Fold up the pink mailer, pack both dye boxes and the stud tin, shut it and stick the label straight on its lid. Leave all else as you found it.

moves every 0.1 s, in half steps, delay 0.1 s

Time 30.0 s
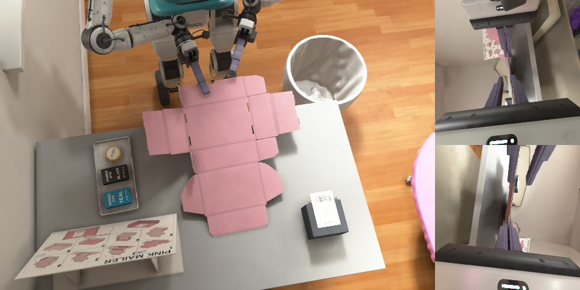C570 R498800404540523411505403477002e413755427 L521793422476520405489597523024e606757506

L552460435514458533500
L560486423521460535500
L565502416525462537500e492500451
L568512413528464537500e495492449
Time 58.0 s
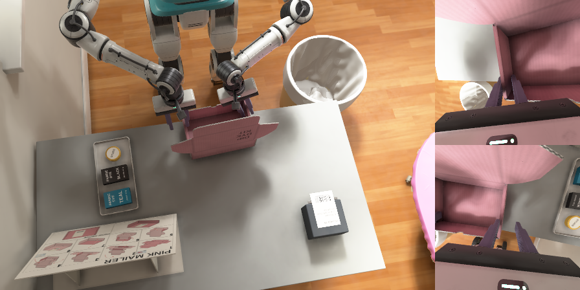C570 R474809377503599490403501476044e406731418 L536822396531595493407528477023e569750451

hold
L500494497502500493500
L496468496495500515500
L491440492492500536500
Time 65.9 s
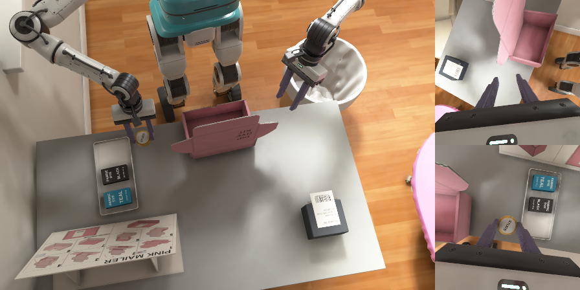C570 R447805364504597477402500480052e377724410 L562775384480593468437513576050e615732466

R609480521500498500500
R611486514e588512443
R612494505501498499500e598508448
R612502503501498499500
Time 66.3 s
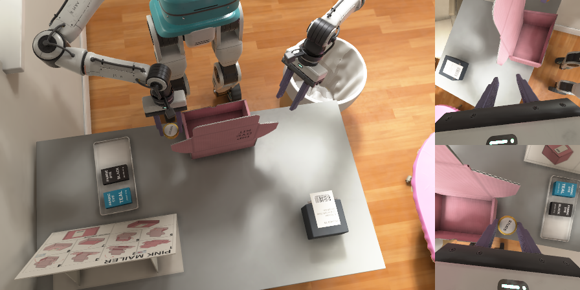C570 R471801368504597478402500479052e395727398 L562775384480593468437513576050e615732466

R612504500
R612504500499498499500
R612504500
R603502499e600500489
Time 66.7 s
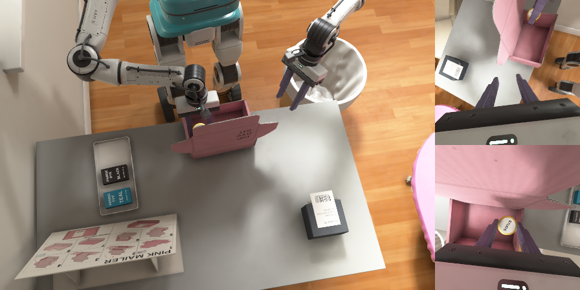C570 R496801368505598478403500478052e418730390 L562775384480593468437513576050e615732466

R564500500e563496495
hold
R500500500
hold
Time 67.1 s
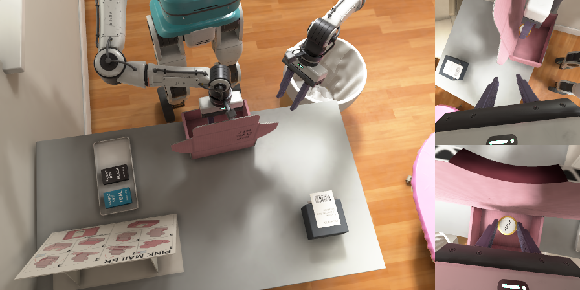C570 R511802368505597478403500477052e433731388 L562775384480593468437513576050e615732466

R499506499
R497532497
R498562494
R499576496
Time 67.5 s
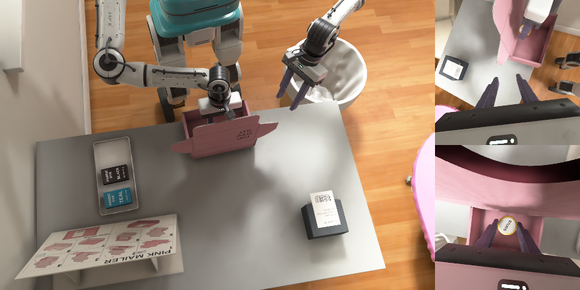C570 R510805368505597478403500477052e432732389 L562775384480593468437513576050e615732466

R499574496
R500560497
R500546497
R499536499
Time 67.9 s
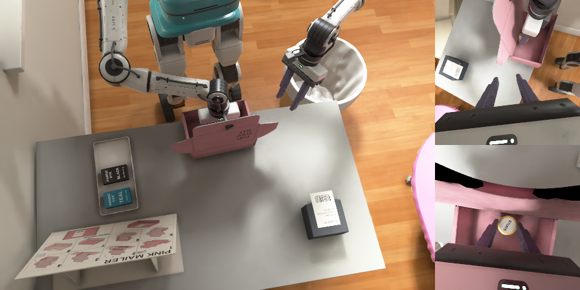C570 R510820367505597478403500477052e434740391 L562775384480593468437513576050e615732466

R500530500500500500512e505508503
R500516500
hold
hold
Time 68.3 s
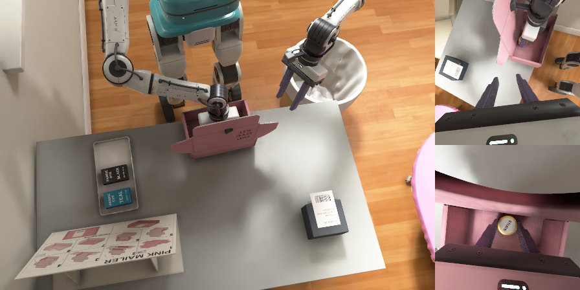C570 R510827367505597478403500477061e435742392 L562775384480593468437513576050e615732466

R500500500
hold
hold
R500464500
R500426500
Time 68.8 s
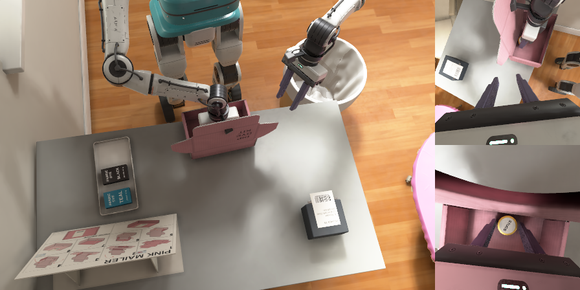C570 R510826367505597478403500477064e435742392 L562775384480593468437513576050e615732466

R499400499
R490394501500502500512e485446484
R453418501503514500500
R412454503504528499500
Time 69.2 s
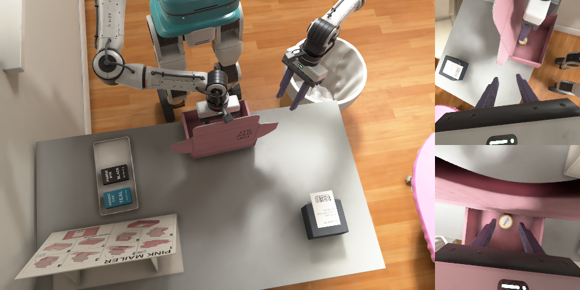C570 R508804367505597478402501479064e431733389 L562775384480593468437513576050e615732466

R389480505504536499500
R382494503504540499500
R381500493504544499500e403494527
R383504483506548498500e412488530
